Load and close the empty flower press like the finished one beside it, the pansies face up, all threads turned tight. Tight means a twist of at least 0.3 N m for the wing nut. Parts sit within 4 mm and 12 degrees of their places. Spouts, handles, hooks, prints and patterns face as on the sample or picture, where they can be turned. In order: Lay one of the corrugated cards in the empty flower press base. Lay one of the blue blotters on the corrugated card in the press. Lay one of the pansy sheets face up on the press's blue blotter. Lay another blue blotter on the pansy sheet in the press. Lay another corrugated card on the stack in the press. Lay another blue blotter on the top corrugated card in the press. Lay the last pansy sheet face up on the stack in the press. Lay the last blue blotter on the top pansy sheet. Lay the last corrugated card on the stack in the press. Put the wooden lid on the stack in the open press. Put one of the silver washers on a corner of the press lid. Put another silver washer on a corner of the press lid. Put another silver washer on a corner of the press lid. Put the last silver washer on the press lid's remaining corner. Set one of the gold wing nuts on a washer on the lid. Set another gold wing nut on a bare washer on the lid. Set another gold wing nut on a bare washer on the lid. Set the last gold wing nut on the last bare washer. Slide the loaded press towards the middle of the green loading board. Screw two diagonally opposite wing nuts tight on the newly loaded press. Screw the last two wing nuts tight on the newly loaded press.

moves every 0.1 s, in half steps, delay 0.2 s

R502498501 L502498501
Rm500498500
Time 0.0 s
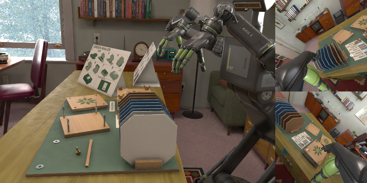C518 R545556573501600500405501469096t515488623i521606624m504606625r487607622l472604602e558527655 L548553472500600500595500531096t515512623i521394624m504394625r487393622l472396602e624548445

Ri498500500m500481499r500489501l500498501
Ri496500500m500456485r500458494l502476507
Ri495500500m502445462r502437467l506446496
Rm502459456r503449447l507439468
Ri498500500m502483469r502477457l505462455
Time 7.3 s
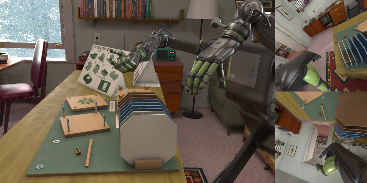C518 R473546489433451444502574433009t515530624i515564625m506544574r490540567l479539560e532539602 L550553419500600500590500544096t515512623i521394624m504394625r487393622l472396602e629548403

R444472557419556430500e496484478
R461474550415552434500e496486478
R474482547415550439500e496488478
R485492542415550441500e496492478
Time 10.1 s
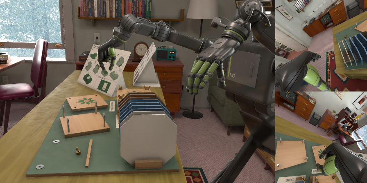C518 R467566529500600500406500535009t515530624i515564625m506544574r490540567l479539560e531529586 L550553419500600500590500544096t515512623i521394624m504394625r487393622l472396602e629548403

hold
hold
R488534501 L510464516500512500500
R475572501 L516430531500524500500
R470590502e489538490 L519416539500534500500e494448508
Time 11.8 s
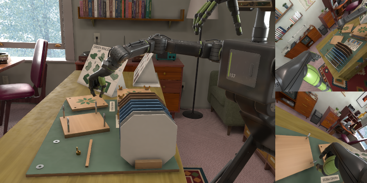C518 R455599529500600500406500535009t515530624i515564625m506544574r490540567l479539560e527544581 L558516435500600499599500486096t515512623i521394624m504394625r487393622l472396602e626524409

hold
hold
L504496502
hold
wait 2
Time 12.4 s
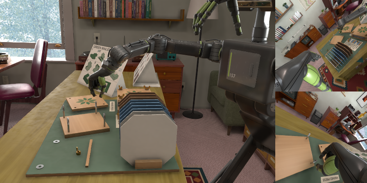C518 R455599528500600500406500535009t515530624i515564625m506544574r490540567l479539560e527544581 L558516435500600500599500486096t515512623i521394624m504394625r487393622l472396602e626524409

R494512504
R487528507
R491540504
R497540501t500505500i500496500
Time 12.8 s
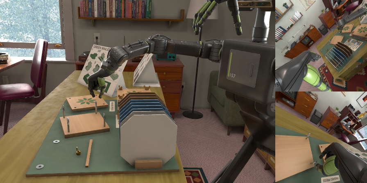C518 R454601529500600500406500535009t515530624i515564625m506544574r490540567l479539560e527545580 L558515435500600500599500486096t515512623i521394624m504394625r487393622l472396602e626524409

R502528501
R504510502i501495500 L504498502
R504500502t500504500i501495500
R502498501t500504500i501495500
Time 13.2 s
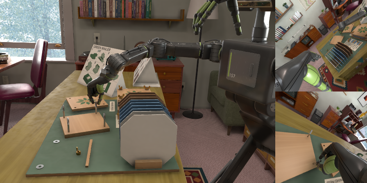C518 R453608529500600500406500535003t515534624i516560625m506544574r490540567l479539560e527549579 L558516435500600500599500486096t515512623i521394624m504394625r487393622l472396602e626524409

Rt500504500i500495500
Rt500504500i499500500
Rt500501499i500497499
Rt500506498i501493498m500500498r500500498l500500499
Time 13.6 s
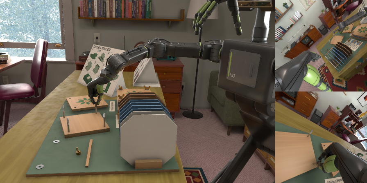C518 R453608529500600500406500535000t515537625i516557626m506544574r490540567l479539560e527549579 L558516435500600500599500486096t515512623i521394624m504394625r487393622l472396602e626524409

R509498496t501509497i502488496m500500497r500500497l500500497
R522498482t501510497m500500497l501500497
R532496472i502489496m500500497r500500497 L504498502
R535496471t500507497i501491496m500500497r500500497l501501498
R533496470t501509497i502490496m500500497r500500497l501500498
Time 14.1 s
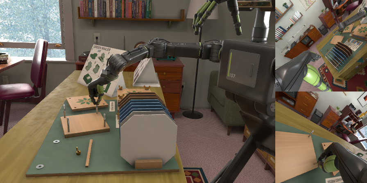C518 R456608527500600500406500534000t516542623i517552624m506544571r490540564l479539557e527549579 L558516435500600500599500486096t515512623i521394624m504394625r487393622l472396602e626524409

R533498470t500500501i500500501m500500505r500500504l500500503e501492485
R532500472t500501501i500499501
R532498472t500502501
R525498477t500505498i501494498m500500501r500501500l500500501
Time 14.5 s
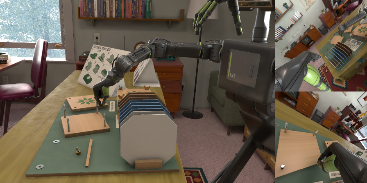C518 R462608521500600500406500535000t515541623i517552625m506544570r490540562l479539556e527548577 L558516435500600500599500486096t515512623i521394624m504394625r487393622l472396602e626524409

Rt501511496i502488496m500500497r500500497l500500498
R504498500t500505498i501494498
Rm500500497r500500497l501500497
Ri501496499m500500497r500500497l500500498
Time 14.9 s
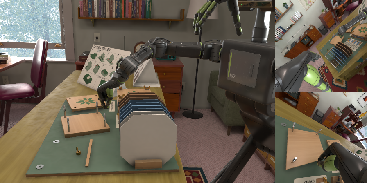C518 R467608516500600500406500535000t515542624i517552626m506544573r490540564l479539558e527548575 L558516435500600500599500486096t515512623i521394624m504394625r487393622l472396602e626524409

R490492515500482500500t501504499m500500497r500501498l500501498
R472482533500452500500r500501498
R465478543500434500500
R471480539498428499500
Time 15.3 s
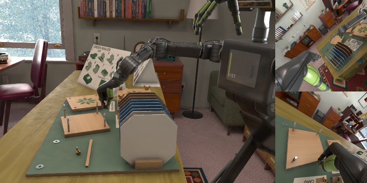C518 R466608517500600500405500530000t515541624i517552626m506544569r490540561l479540555e527548577 L558516435500600500599500486096t515512623i521394624m504394625r487393622l472396602e626524409

R477484531498426499500e510502559
R480486526500426500500e510502543
R478484525499430502500t500504498
R477484528499436502500
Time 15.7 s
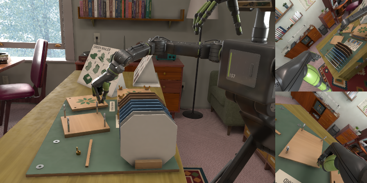C518 R459604525501600500402501479000t515540624i517552626m506544568r490541560l478540555e528548592 L558515436500600500599500486096t515512623i521394624m504394625r487393622l472396602e626524409

R476490530500444500500
R478506529500456500500
R486524520499470502500i500497499
R495538511
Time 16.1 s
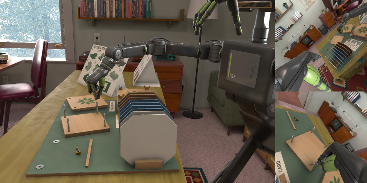C518 R454602530501600500423501437000t515540624i517551626m506544568r490541560l478540555e529551596 L558516435500600500599500486096t515512623i521394624m504394625r487393622l472396602e626524409

R501536503
R503520499
hold
Ri501498499
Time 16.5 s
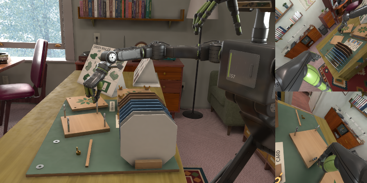C518 R451609533500600500432500427000t515540624i517551625m506544568r490541560l478540555e529556594 L558516435500600500599500486096t515512623i521394624m504394625r487393622l472396602e626524409

R504496500
hold
Rt500504499i500500499r500500501l500500501
Rm500500501
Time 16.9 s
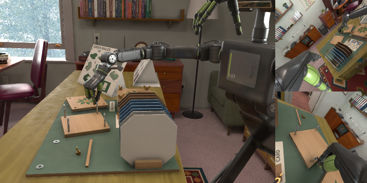C518 R451609533500600500432500427000t515539624i518550625m506544568r490541560l478540555e529556594 L558516435500600500599500486096t515512623i521394624m504394625r487393622l472396602e626524409

Rt500504499i500501500m500500502r500500502l501499501
Rl501499501
R502498501500498500500
Rt500504498m500500501r500500501l500500501
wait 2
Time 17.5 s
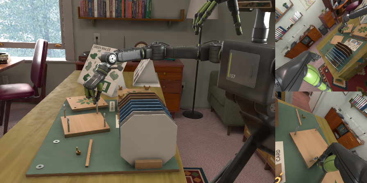C518 R451610533500600500432500427000t515539624i518550625m506544571r490541563l479539557e529556594 L558516435500600500599500486096t515512623i521394624m504394625r487393622l472396602e626524409

Rt500505498i500500499r500500499
R505498498m500500499l500500499
R508500493m500500498r500500498
R514504487l500500498
R524504479m500500498
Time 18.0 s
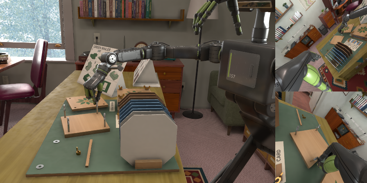C518 R452610533500600500432500427000t514538624i518549625m506544570r490541562l478540556e529556594 L558516435500600500599500486096t515512623i521394624m504394625r487393622l472396602e626524409

R532500472e499492502
R536498469e499486502
R536496469t502514496i502491496e501490503
R537496472t504521492i503484492m500500498r499501498l500501499
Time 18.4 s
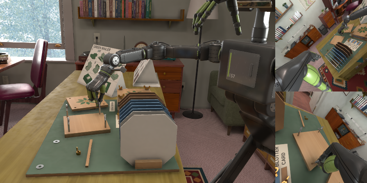C518 R457611527500600500432500426000t513539623i518548625m506544568r490541561l478540555e529555596 L558515436500600500599500486096t515512623i521394624m504394625r487393622l472396602e626524409

R536496469t505522491i503482490m500500497r499500497l501501498
R533498470t506520492m500500497r500501497l501501498
R532498472t509518492i504484491m500500497r500501497l500501498
R521498486t509513495i503489494m500501498l500501498
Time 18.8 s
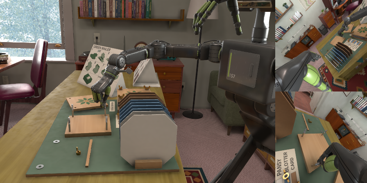C518 R464610521500600500432500426000t508551619i519540621m506544566r490541559l479541553e529554596 L558516435500600500599500486096t515512623i521394624m504394625r487393622l472396602e626524409

R506496496t508514495i502490495m500501498r500501498
hold
Ri502489494m500500499
R502492501t509514494
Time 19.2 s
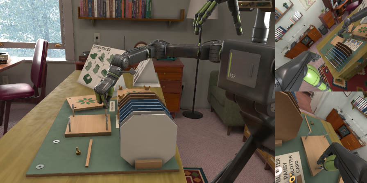C518 R466610519500600500432500426000t509551620i519540621m506545564r490542556l478542551e529553596 L558516435500600500599500486096t515512623i521394624m504394625r487393622l472396602e626524409

R502470501
R502452505500506500500t508513494
R503454520500522500500t507505498i501497497m500500502r500499502l500500501
R503466538500540500500t506491504i499511502m500498506r500498507l500499503
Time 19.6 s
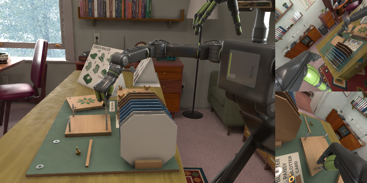C518 R466605519500600500431500428000t509552620i519540621m506545563r490543556l478542551e529551597 L558516435500600500599500486096t515512623i521394624m504394625r487393622l472396602e626524409

R502480553500556500500t505483505i499519504m500498509r500498508l500498505
R502494557500562500500t503482505i497519504r500499507
R502516548500552500500t504484504i499516504m500500505e504494513
R503540533500538500500l500500502e499506502
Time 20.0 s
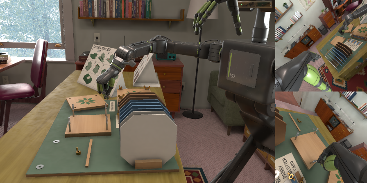C518 R466601528500600500412500453000t509547622i519547621m506543571r490540563l478540555e531548602 L558516435500600500599500486096t515512623i521394624m504394625r487393622l472396602e626524409

R503558513500522500500t501498500i499502500e496518494
R502572501l501500502e495526488
R502576496t501500500
R504566493t501500500i499500501
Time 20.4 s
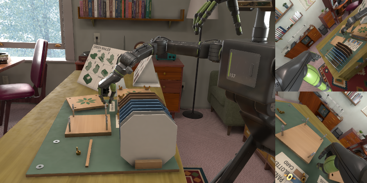C518 R466613533500600500403500475003t513534625i517560625m506543574r490540566l478540558e531551604 L558516435500600500599500486096t515512623i521394624m504394625r487393622l472396602e626524409

R507538481l500500501
R508510471i499499501
R509498464i499499500
R511496461
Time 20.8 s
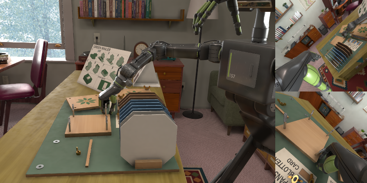C518 R467623530500600500403500475003t514534625i516559625m506543574r490540566l479540559e530555600 L558515436500600500599500486096t515512623i521394624m504394625r487393622l472396602e626524409

R509496460
R507498463
R506496479
R504496493
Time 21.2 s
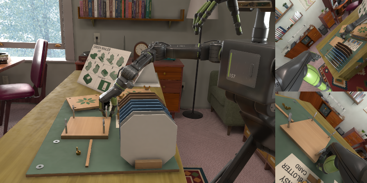C518 R468623522500600500403500475002t514534625i516558625m506543574r490540566l479540559e529556594 L558516435500600500599500486096t515512623i521394624m504394625r487393622l472396602e626524409

hold
hold
Ri500502501
R503494504
R503482513
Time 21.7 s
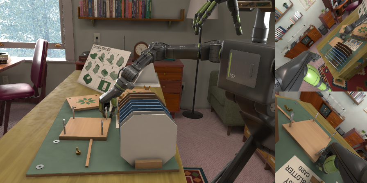C518 R469622521500600500403500475002t514534625i516559625m506544574r490540566l479540559e529556594 L558516435500600500599500486096t515512623i521394624m504394625r487393622l472396602e626524409

R506464519502496501500e503476517
R521434506505486507500t501500500i500499500
R536408491508474515500i500499499
R545398482510470516500
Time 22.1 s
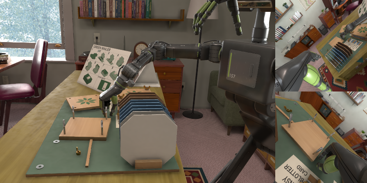C518 R469619523500600500404500474003t514534625i516560626m506544574r490540566l479540559e529553596 L558516435500600500599500486096t515512623i521394624m504394625r487393622l472396602e626524409

R546398481512470517500
R546396481512468517500e509456513
R546400481510468516500e510456512
R549402478511466519500e511456510
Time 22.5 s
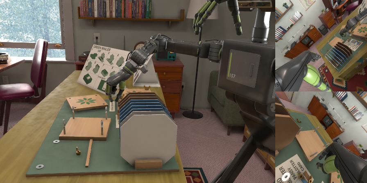C518 R477598520487599505412491454003t515534625i516559625m506544574r490540566l479540559e531545601 L558515435500600500599500486096t515512623i521394624m504394625r487393622l472396602e626524409

R557412475511462522500
R571436471514454525500
R584464467518448527500
R591486463519446530500
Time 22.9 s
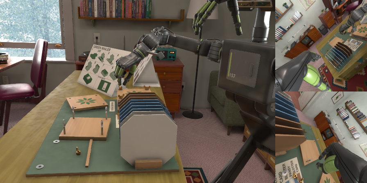C518 R488576515468594508432483429003t515534625i516559625m506544574r490540566l479540559e534535605 L558516435500600500599500486096t515512623i521394624m504394625r487393622l472396602e626524409

R592496459518444531500e502488496
R591502461518444531500
R592502464519444530500
R593502462517446529500
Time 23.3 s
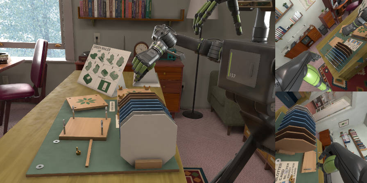C518 R507573506445583502471483406003t515534625i516559625m506544574r490540566l479540559e534532604 L558516435500600500599500486096t515512623i521394624m504394625r487393622l472396602e626524409

R586506463514452525500
R550520467510468516500
R517530475505482507500
R500520487503492504500
